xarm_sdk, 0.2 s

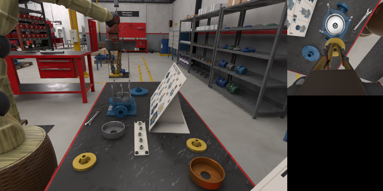R 500 357 230, 1 1 -100, -92 -38 -1, 20. Camera 552 -614 435, 11 93 -36, 99 -12 1
arm.set_servo_cartesian([499.8, 357.4, 229.7, -179.2, 0.4, -67.4])
arm.set_gripper_position(129)

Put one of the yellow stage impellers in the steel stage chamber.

arm.set_servo_cartesian([517.7, 308.0, 227.8, -179.4, -0.2, -66.2])
arm.set_gripper_position(93)
